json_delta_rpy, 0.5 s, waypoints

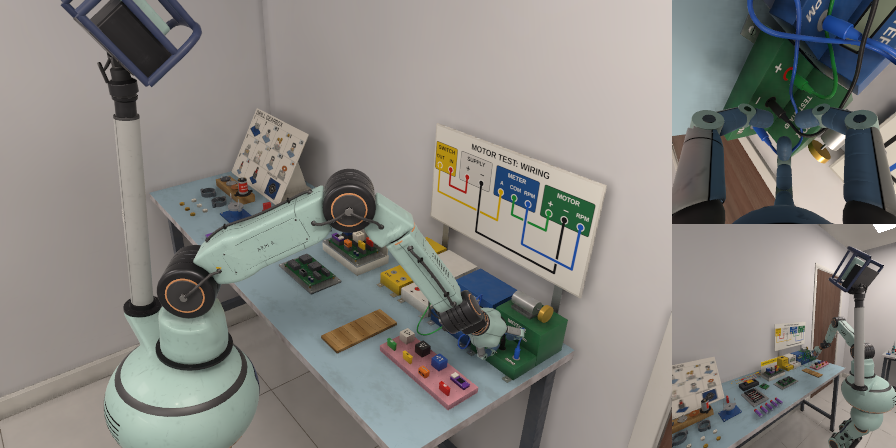R 621 -308 76, 72 8 -68, 68 7 73, 28, tips 0 -22 133, 19 11 133, -20 12 133. Base. Camera -311 -998 998, 48 73 -48, 83 -56 -2

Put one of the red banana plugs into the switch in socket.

{"arm": {"position": {"x": -46.9, "y": 7.9, "z": 102.7}, "rotation": {"roll": 0.0, "pitch": 8.4, "yaw": -0.6}, "grip": 0.18, "thumb": {"thumb_x": 0.0, "thumb_y": 0.1, "thumb_z": -0.1}, "index": {"index_x": -0.8, "index_y": 0.1, "index_z": -0.7}, "middle": {"middle_x": 1.8, "middle_y": -1.3, "middle_z": 0.1}}, "base": {"forward": 0.0, "left": 0.2, "turn_left": 0.0}}
